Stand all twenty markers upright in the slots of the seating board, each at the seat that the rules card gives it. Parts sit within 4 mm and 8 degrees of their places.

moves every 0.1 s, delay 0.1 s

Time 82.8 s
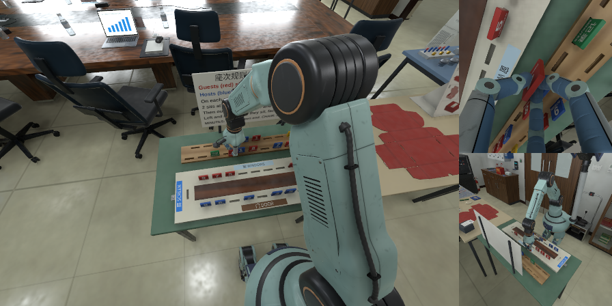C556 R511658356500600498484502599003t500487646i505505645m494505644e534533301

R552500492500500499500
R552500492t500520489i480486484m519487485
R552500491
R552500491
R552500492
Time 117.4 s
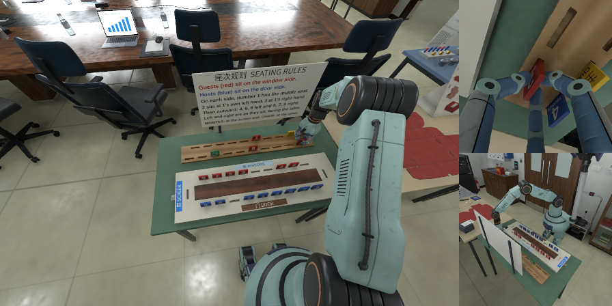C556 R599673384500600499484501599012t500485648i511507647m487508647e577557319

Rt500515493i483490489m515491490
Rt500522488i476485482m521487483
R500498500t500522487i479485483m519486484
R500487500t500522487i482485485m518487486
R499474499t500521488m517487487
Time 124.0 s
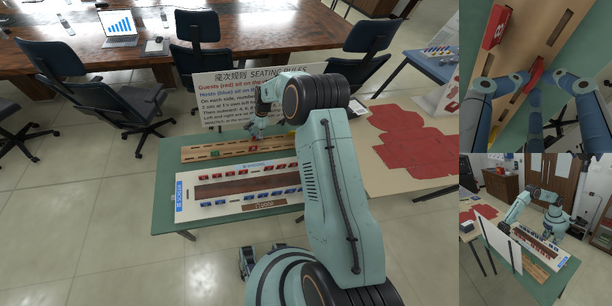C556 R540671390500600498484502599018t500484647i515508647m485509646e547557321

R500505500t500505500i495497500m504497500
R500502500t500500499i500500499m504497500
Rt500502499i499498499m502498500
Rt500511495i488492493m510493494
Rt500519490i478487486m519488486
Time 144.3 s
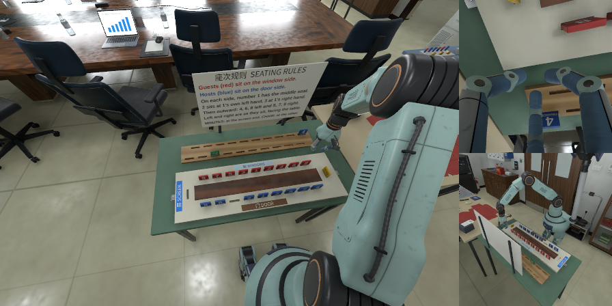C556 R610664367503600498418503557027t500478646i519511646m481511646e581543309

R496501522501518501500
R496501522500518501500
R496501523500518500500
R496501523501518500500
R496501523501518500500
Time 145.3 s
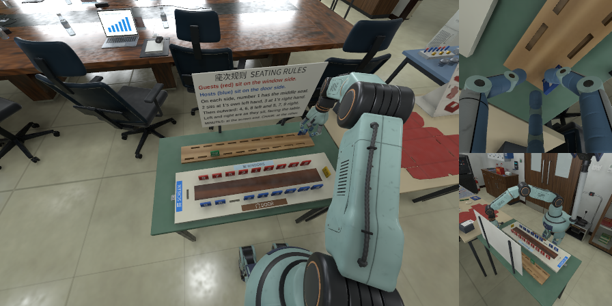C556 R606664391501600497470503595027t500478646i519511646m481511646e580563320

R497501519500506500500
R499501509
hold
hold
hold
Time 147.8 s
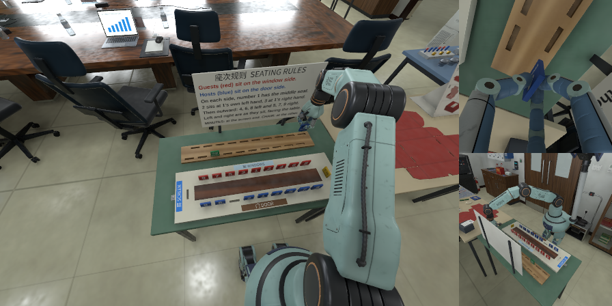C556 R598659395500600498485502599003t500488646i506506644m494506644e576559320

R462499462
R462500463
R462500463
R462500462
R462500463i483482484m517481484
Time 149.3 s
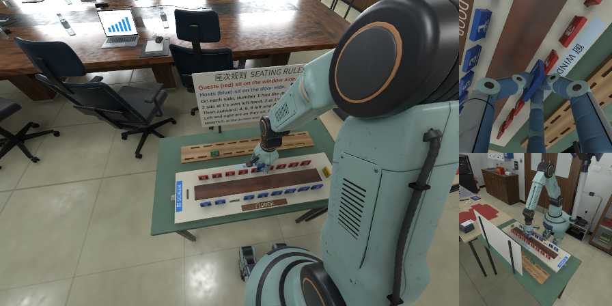C556 R538658336501600498484502599003t500488646i506505644m494505644e546521290

R461500463
R462501463
R463504464
R466508467
R476515476i487481486m514480485
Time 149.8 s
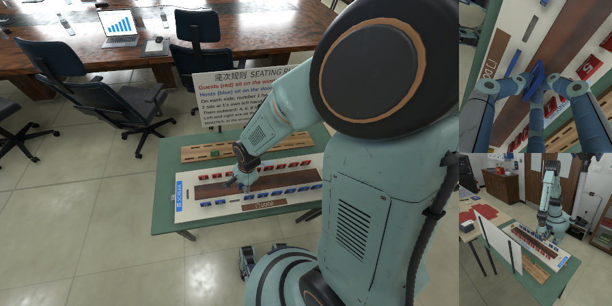C556 R518658315501600498484502599003t500488646i506505644m494505644e537517283

R487518488
R495513496
Rt500526483i488481487m513480486
hold
hold
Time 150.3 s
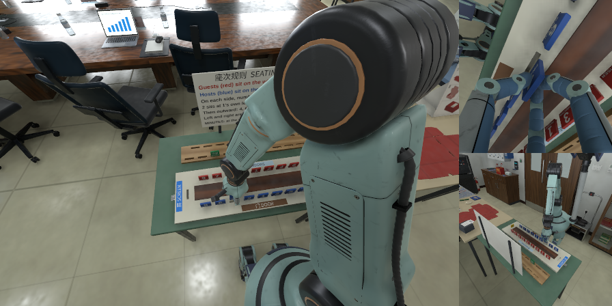C556 R509664307501600498484502599003t500487646i506505644m494505644e530521285

R501506498501500500500
R501511496502500501500
R500512497i489480488m512479487
R500511499
R500510500
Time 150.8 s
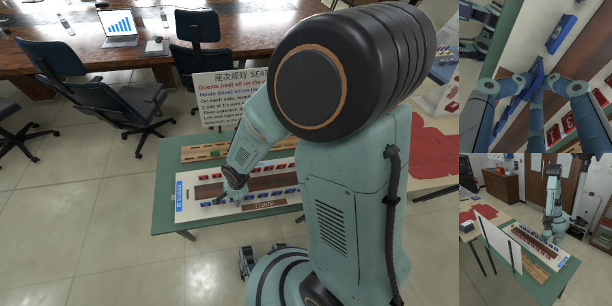C556 R509668306500600499484501599003t500487646i506505644m494505644e529522287

R500508500
R500508500i490480488m511480487
R500508500
R500506500
hold
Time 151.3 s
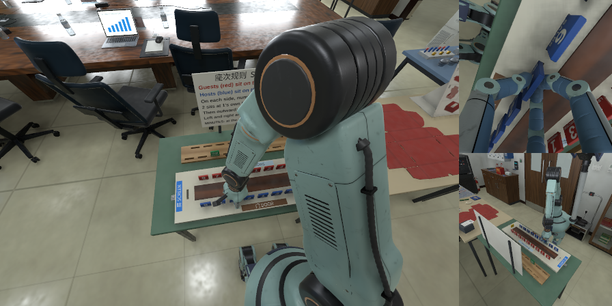C556 R509673306500600499484501599003t500487646i506505644m494505644e526526290

hold
Rt500520488i490488492m510488491
R500502501t500507497i497495498m503495498
Rt500499500i501500500m499500500
Rt500497500i503501500m497501500
Rt500496500i505502500m496502500
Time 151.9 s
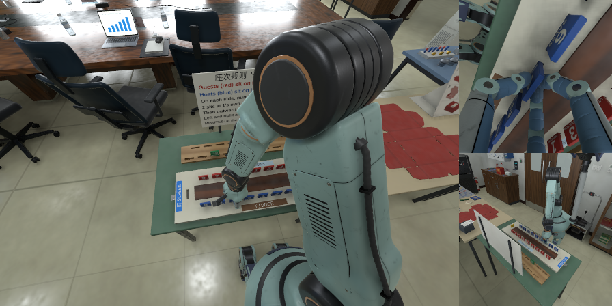C556 R509673306500600499484501599005t500486646i507505645m493506645e526526291

Rt500492500i511505501m489505501
Rt500492500i511505502m488505502
R500492500t500497500m492503501
R500479501i503501501m497501501
R496473509
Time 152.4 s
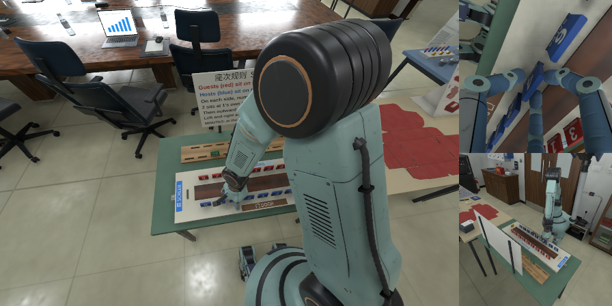C556 R509673306500600499484501599026t500477646i517510646m483510646e527526290

R490478524
R484487539
R481495548499500499500
R480500551
R479502553
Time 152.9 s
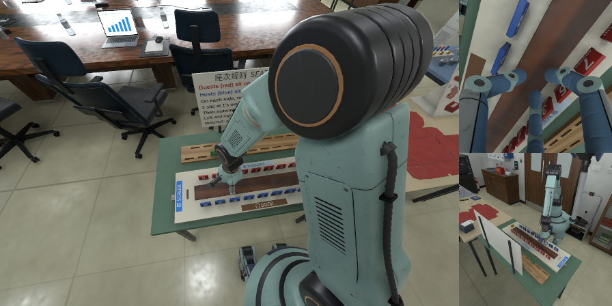C556 R503663321500600499484501599027t500478646i519511646m481511646e529524289

R479502553500500500500
R479502552
R479502552
R479502551500500500500
R482502545
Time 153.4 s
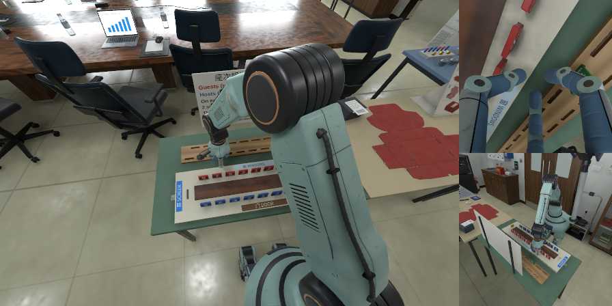C556 R492664350501600497484503599027t500478646i519511646m481511646e523537301

R486501535
R491501522
R496501509
R499500502
hold
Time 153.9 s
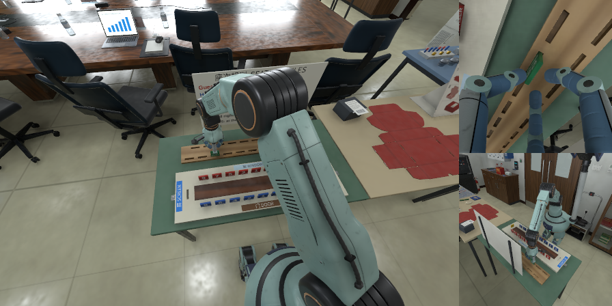C556 R485665366501600497484503599027t500478646i519511646m481511646e520548308

hold
R500506500
R501512500t500504500i496498500m504498500
R501515500500501500500
R501515500t500504500i496498500m504498500
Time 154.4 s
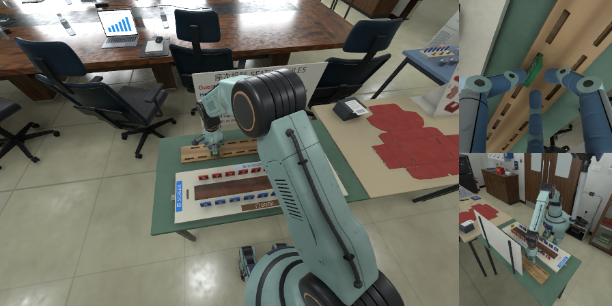C556 R485667366501600497484503599026t500479646i518510646m482510647e519550309

R500513500t500504500i496497500m504497500
R500511500t500504500i496497500m504497500
R500506500t500504500i496497500m504497500
Ri496498500m505497500
Rt500504498i494497497m506497497
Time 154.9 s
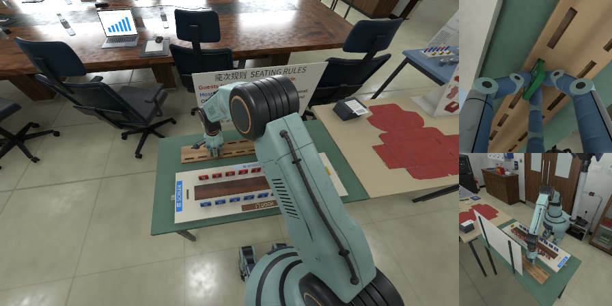C556 R485673366501600497485503599013t500485647i512507647m488507647e519553311

Rt500513493i484490489m516490489
Rt500521487i476485480m524485480
Rt500523486i478485482m522485481
R500497500t500523486i479485483m521485482
R500485500i480484483m520484483
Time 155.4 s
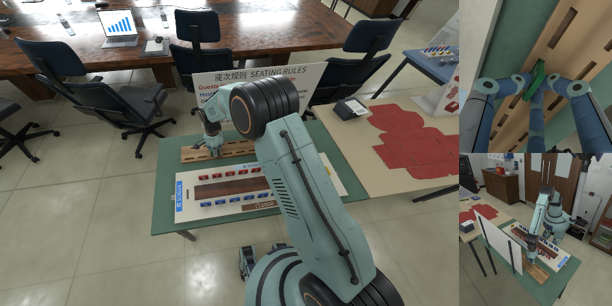C556 R485673366501600497485503599003t500487645i506505644m494505644e519553311

R499473499500499500500t500523486
R496468493500495500500m520483483
R492470486500490500500
R488480480500486500500i481483483
R487490476500482500500t500522487i478485481m523485481
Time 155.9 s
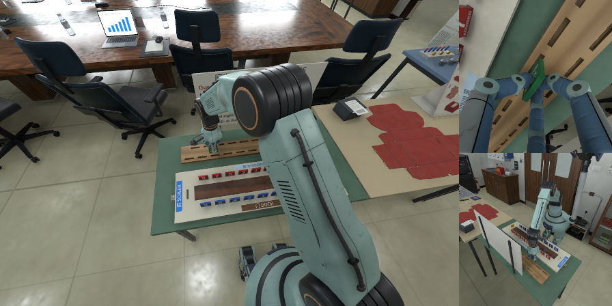C556 R484661363501600498478502597003t500487645i506505644m495505644e520544306

R487497476499481500500
R487499477499481499500
R487500479500481499500
R487500479500481500500
R489500479499481500500
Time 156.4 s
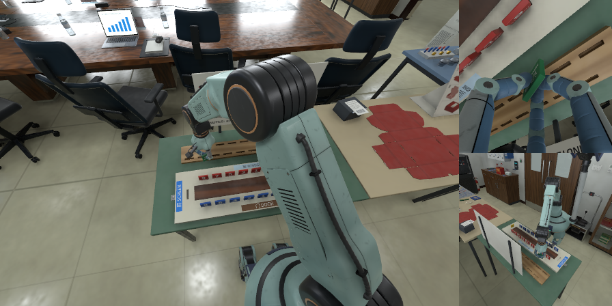C556 R477658351502600498449503586003t500487645i506505644m495505644e517539299

R489500480499481500500
R489500480500481500500
R488500480500481500500
R489500480500481500500
R489500481500481500500
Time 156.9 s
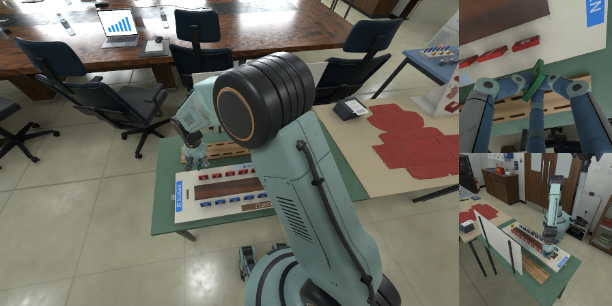C556 R470658339502600499419503559003t500487645i506505644m495505644e513536294

R489500480499481500500
R488500479499481500500
R488500479500481500500
R488500479500482500500
R487500478500481500500
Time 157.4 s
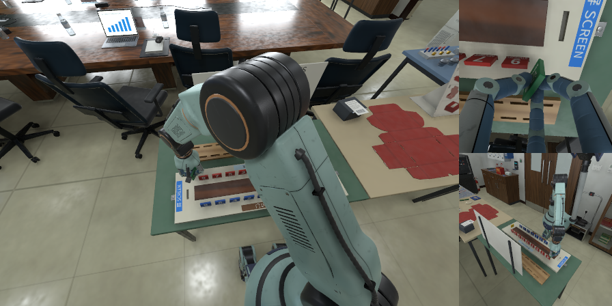C556 R464658328503600499404503526003t500487645i506505644m495505644e510534289

R487501477500481500500
R486503476500481500500
R486507475500482500500
R489513480499487500500
R493518487499493501500
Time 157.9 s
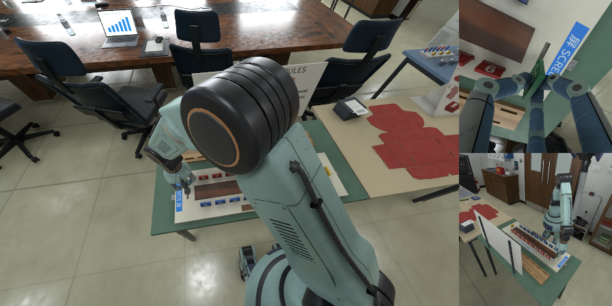C556 R457660316503600501400503491003t500487645i506505644m495505644e506533284

R497513494500497501500
hold
hold
hold
R502506502
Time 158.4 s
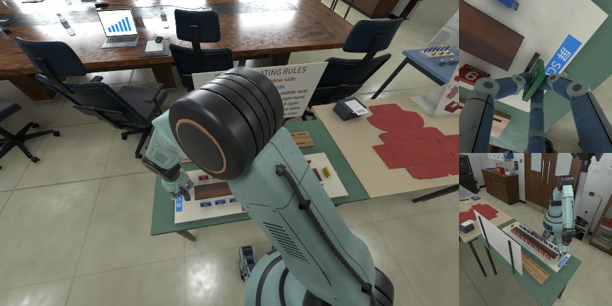C556 R455665312502600500401502484003t500487645i506505644m495505644e503535284

R504512503501501501500
R503514502
R501515501
R500515500
R500514500
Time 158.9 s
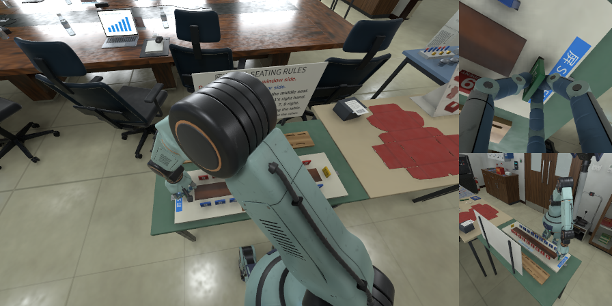C556 R456670313501600501401502485003t500487645i506505644m495505644e501538286

R500508500
R500502500
R500502500
hold
Rt500517491i483488487m517488487
Rt500506497i494496496m506496496
R499502500t500499500i501500500m499500500
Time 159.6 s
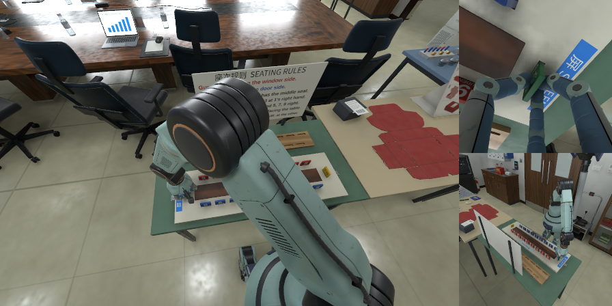C556 R456674313501600501401501485003t500487645i506505644m495506644e500540287

Rt500497500i502501500m498501500
Rt500495500i504502500m496502500
Rt500492500i509504501m491504501
Rt500492501i509504502m490504502
Rt500497501i508503502m492503502
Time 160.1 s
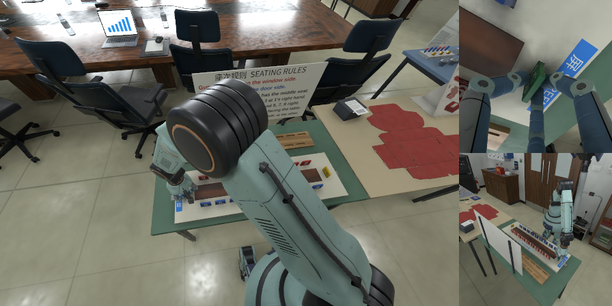C556 R456674313501600501401502485011t500482646i509507644m492508644e500541287

R500492500t500492500i512506501m488506501
R500479500t500493500i510505501m490505501
R500466500
R500457501
R500453503
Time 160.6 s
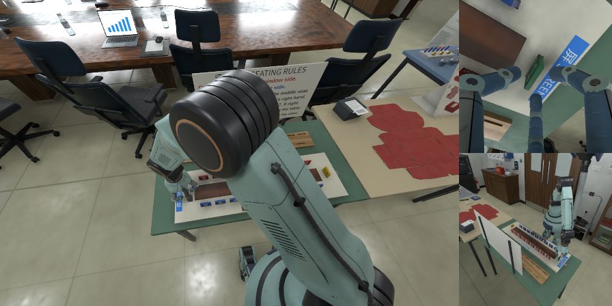C556 R456666313501600501401501485042t500470646i525515646m475515647e503536284

R499454505i501500500m499500500
R499460505
R500470504
R500481503
hold
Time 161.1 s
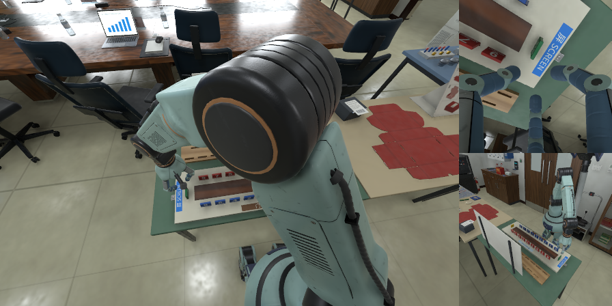C556 R456645315501600501401501485044t500470646i526515647m474515647e512525278

hold
hold
R500500500
hold
hold
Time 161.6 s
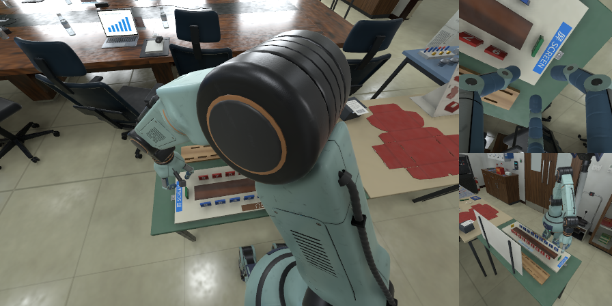C556 R456642315501600501401502485044t500470646i526515647m474515647e513524278

hold
hold
hold
hold
hold
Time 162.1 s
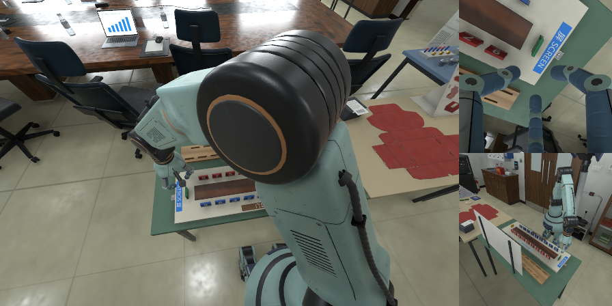C556 R456642315501600501401501485044t500470646i526515647m474515647e513524278

done
